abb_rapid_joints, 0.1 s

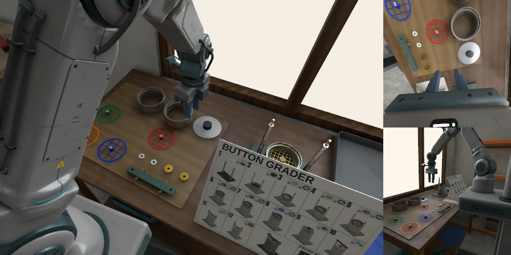R joints 28 31 19 110 -15 41 -74, 526 -100 224, 1 0 -100, 96 -27 1, 34. Torso joints 588. Base. Camera 59 -264 753, 59 21 -78, 35 -94 2
MoveAbsJ [27.6,31.0,19.4,110.1,-14.6,40.9,-74.2], vmax, fine, tool0;
g_MoveTo 34.1;
Set_torso [588.3];
Set_base [0.0,0.0,0.0];

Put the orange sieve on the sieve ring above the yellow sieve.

MoveAbsJ [20.2,30.1,17.8,114.8,-14.2,36.9,-62.7], vmax, fine, tool0;
Set_base [0.1,0.0,0.0];
